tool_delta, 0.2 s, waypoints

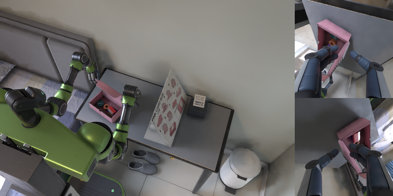R -120 1473 939, -41 90 16, -81 -29 -51, 26, tips 0 -22 145, 12 20 147, -12 22 146. L -337 1473 1106, 25 89 -37, 30 29 91, 28, tips 0 23 145, 12 -22 147, -12 -21 147. Base. Camera 1633, 1 84 55, 100 -1 0

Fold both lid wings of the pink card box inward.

R500500502500500500491t500505500i500494499m500496500 L500500502500500500492t500496500i500505500m500505500 B500500500
